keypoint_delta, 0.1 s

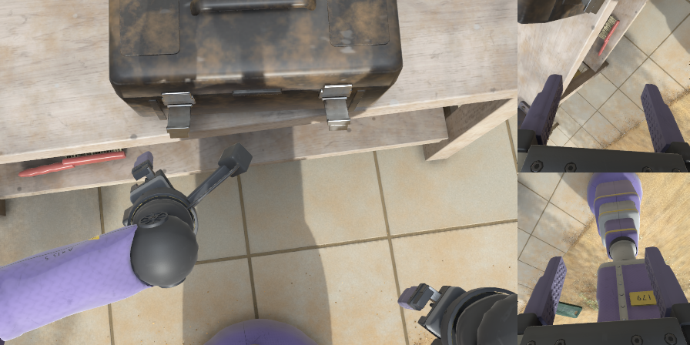R 171 566 -40, 0 100 0, 79 0 -61, 68. L -111 703 109, -14 88 46, 49 47 -73, 68. Camera 939, 0 98 18, 100 0 0

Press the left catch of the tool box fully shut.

R500500500500500500500500500 L502539504486490541510463534
